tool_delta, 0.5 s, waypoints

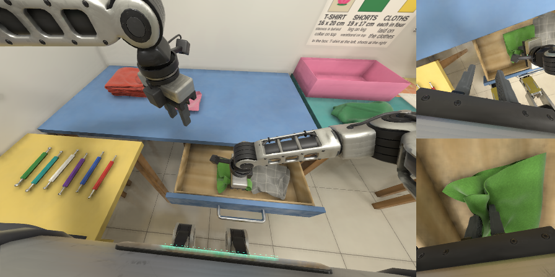R 100 535 205, -1 100 4, 9 -4 100, 15. L -76 253 271, 8 99 11, 80 0 -60, 40. Base. Head 5 52. Camera 1226, 0 79 62, 100 0 0

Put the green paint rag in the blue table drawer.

R500485501501499500527 B500500500
